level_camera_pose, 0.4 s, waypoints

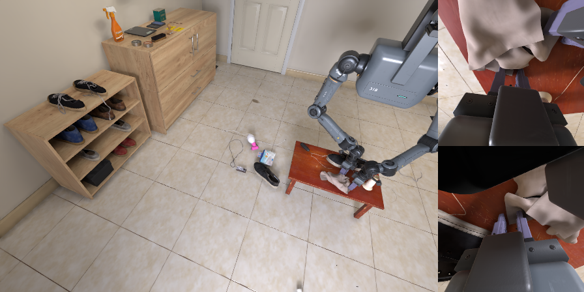R 908 1151 865, 0 100 -8, -85 -4 -52, 25. L 924 1151 755, -7 100 2, 75 4 67, 26. Base. Camera 1405, 2 72 69, 100 -3 0
R727788466500600492415496448025 L731788439493600502575504567026 B500500500

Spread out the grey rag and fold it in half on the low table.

R727788466499600491415494448000 L731789439491600501574506567000
